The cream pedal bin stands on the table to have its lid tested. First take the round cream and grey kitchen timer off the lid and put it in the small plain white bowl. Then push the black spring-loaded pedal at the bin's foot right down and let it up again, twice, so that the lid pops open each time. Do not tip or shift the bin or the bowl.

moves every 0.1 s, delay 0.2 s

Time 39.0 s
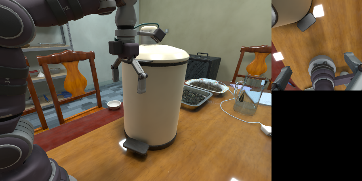C524 R499531324500600500565500424092e461498299

hold
R500496503502499497500
R499490509505498493500
R498483515509497488500
R499478519512497485500
R499475521513496484500
R500474522514496484500
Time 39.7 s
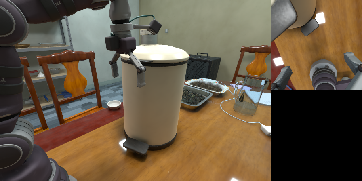C524 R499528328509599507567499426092e459498299

R500474523515496484500
R501475523516495484500
R501475523516495484500
R501475523516495484500
R502474523516495484500
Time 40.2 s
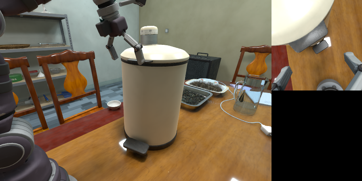C524 R499517337531591529571498430092e453497296

R502474523516495485500
R502474523516495485500
R502475523517494485500
R502475523517494485500
R502475523517495486500
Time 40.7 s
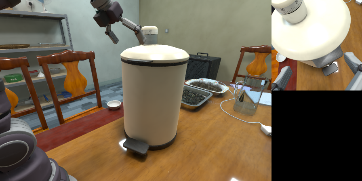C524 R500506347547572551575497434092e450496293

R502477521515496487500
R501480518513496489500
R501486512509497492500
hold
hold
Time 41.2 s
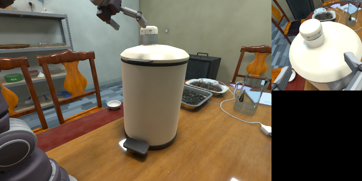C524 R500496356555548568579496439092e449496291

hold
R502501502
R508503511500500499500
R516505521
R522506529500499499500
R524507532500499499500
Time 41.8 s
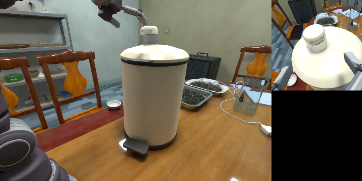C524 R501495358555545570580496440092e449496292

R523506530
R520505526
R516503521
R512502515
R507501509
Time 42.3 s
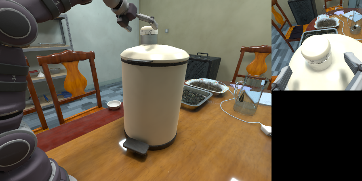C524 R511498371555545570580495440092e459499304

hold
hold
R500500500500500499460
hold
hold
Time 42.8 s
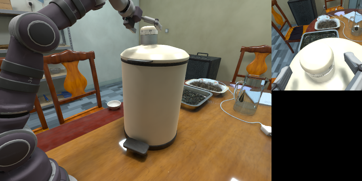C524 R514498375555545570580495440092e462501309

hold
hold
hold
hold
hold
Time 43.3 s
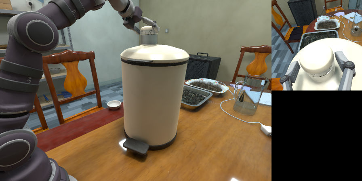C524 R514498375556544570580494440063e462501309

hold
hold
R494491501501499500500
R487483503501497500500
R475480512502494500500
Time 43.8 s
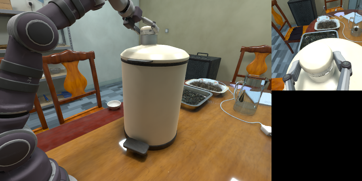C524 R514498375556544570580494440061e462501309

R466485523504490500500
R458495535505488500500
R455505541505486501500
R456514544504486501500
R458522544503487501500
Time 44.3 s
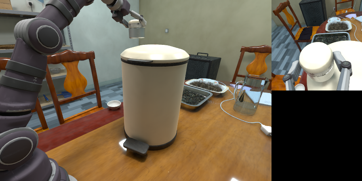C524 R501493383547541578586497450061e461503313

R462532542502488501500
R466540539501490501500
R471548535499491501500
R476553530498492501500
R481558525497493501500
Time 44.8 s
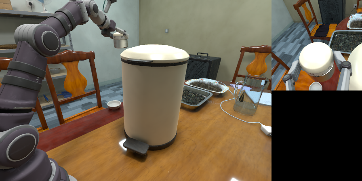C524 R484505401532539587594500466061e457505317

R485560521497494501500
R487562518497495501500
R489564515497496501500
R490565512497496501500
R491565510497496500500
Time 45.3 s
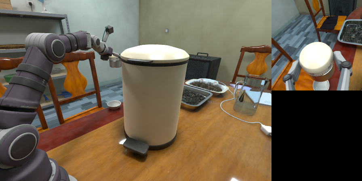C524 R477530412523542588597500475061e456508323

R490565508497496500500
R490564507498496500500
R490564507498496501500
R491563507498497501500
R493558507499497501500
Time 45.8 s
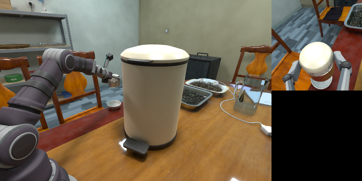C524 R473558416518546587598499481061e457517330

R495551507
R498541507
R500531507499500500500
R501519505
hold
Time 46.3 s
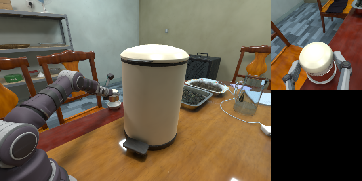C524 R470581419514547587599500484061e458532337

hold
hold
hold
R499506503502499500500
R498512506504499500500
R497516507504499499500
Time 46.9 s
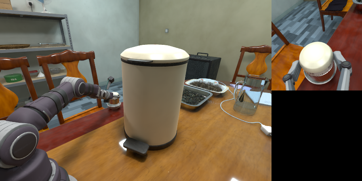C524 R470585420515548587599500484061e458537338

R498515505504499499500
R498513503
R499511501
R499509501
R500507500
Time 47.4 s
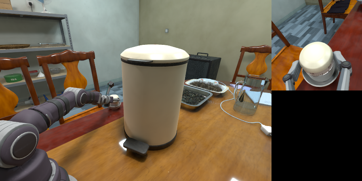C524 R469591422514543589599500485061e457546339

hold
hold
hold
R500500500500500500521
hold
hold
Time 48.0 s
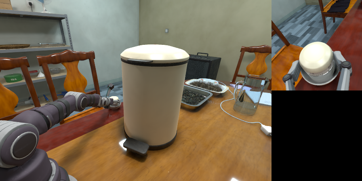C524 R469593422514543589599500485061e457550339

hold
hold
hold
hold
hold
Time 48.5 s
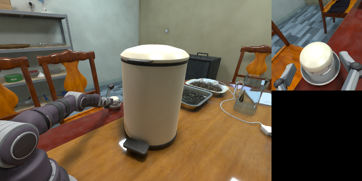C524 R469593422514543589599500485082e457550339

R500499499
R499494492499500500500
R498488483498500501500
R498483474497501501500e498450497
R498482461495501502500
R499482449493502503460
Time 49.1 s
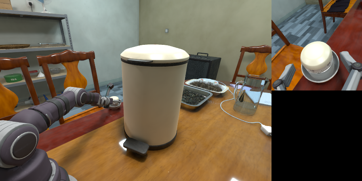C524 R469591420514544589599500485082e457544339

R501485439490502505460
R502490433488503506460
R505495430487504506460
R508498429487505506460
R513500430486506505460
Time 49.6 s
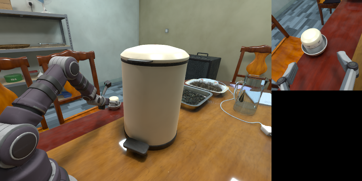C524 R469584399513554583598503483070e458520332

R516500431485507505460
R522501432484508504460
R527502434483508504466
R534502438483509503500
R540501442484509503500
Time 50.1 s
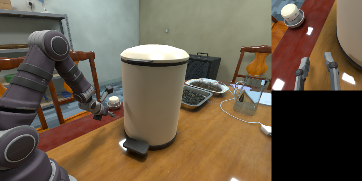C524 R475584368515571569596506473025e460506319

R546497447485509503500
R550494452486509503500
R547500464488507502500
R539509476491505501500
R525512488494503501500
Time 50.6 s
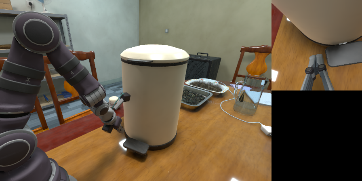C524 R492583344519585549591503460000e464502307

R513508494
hold
hold
hold
R500507501
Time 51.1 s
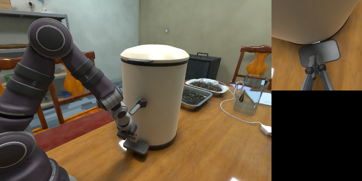C524 R502586338520589541589500455000e469504308

R501515502
R501520501
R500521501
R500521500
R500521500
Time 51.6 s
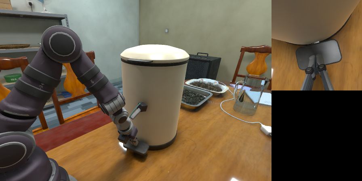C524 R502591338520589541589500455000e472506311

R500522500
R500521500
R500517500
R500513500
hold
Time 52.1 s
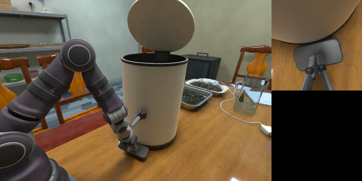C523 R502598338520589541589500455000e476511314

R500505499
hold
hold
R500499499
R500492499
R500485499
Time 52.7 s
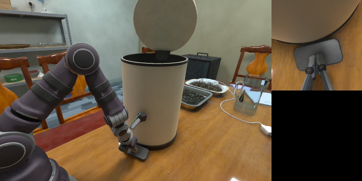C523 R502599338520589541589500455000e478513315

R500479500
R500480500
R500484500
R500491500
hold
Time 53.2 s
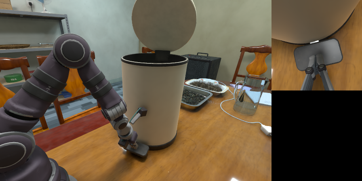C524 R502593338520589541589500455000e474509312

R500499500
hold
hold
hold
hold
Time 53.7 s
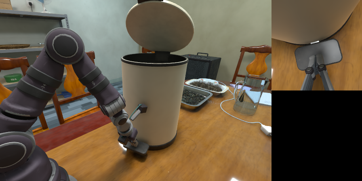C524 R502591338520589540589500455000e473507311

hold
hold
hold
hold
R500505500
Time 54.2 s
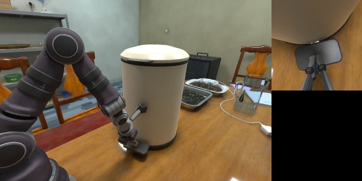C524 R502591338520589541589500455000e473507311

R500510500
R500516500
R500519500
R500522500
R500521500
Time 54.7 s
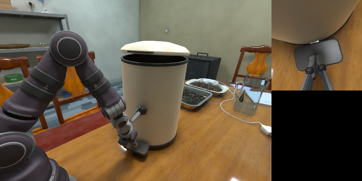C523 R502593338520589541589500455000e474508312

R500517500
R500513500
R500509500
hold
R500500501500500500500
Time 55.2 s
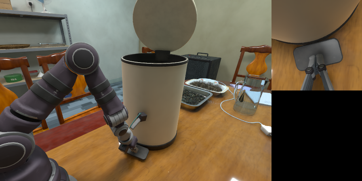C523 R502599338520589541589500455000e478513315

hold
hold
hold
hold
hold
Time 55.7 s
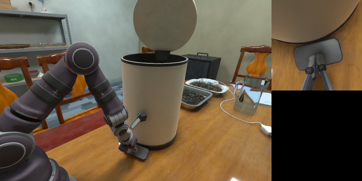C524 R502599338520589541589500455000e477513315

R500497500
R500493500
R500487500
R501480499500500500540
R503471495500500500540
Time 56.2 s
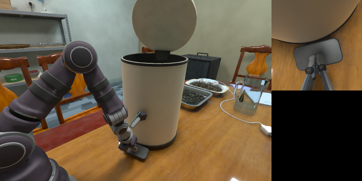C524 R502598338520589541589500455000e477512314

R506463489500500500540
R510455485500500500540
R513451483500500500540
R516450484500500500540
R516452485500500500540
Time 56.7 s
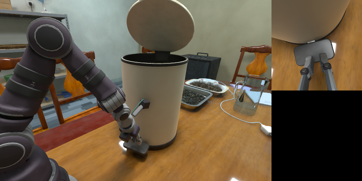C524 R505583334520589541589500455017e470504307

R515459487500500500540
R512467490500500500540
R508480494500500500540
R504490497500500500535
hold
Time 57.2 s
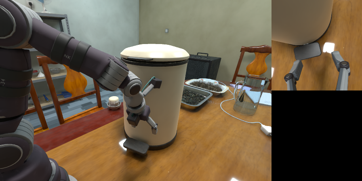C524 R511565329520589541589500455061e463499299

hold
hold
hold
hold
hold
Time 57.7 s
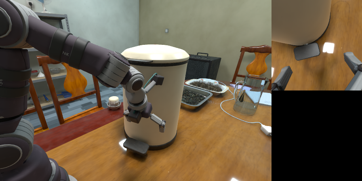C524 R511564328520589541589500455092e463499298

hold
hold
hold
hold
hold
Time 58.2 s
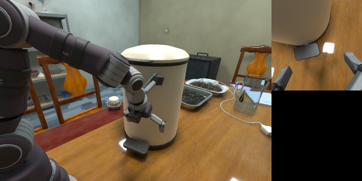C524 R511564328520589541589500455092e463499298

hold
hold
hold
hold
hold
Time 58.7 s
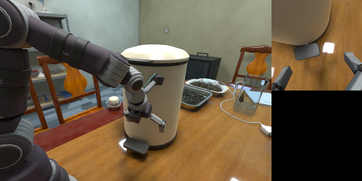C524 R511564328520589541589500455092e463499298

done
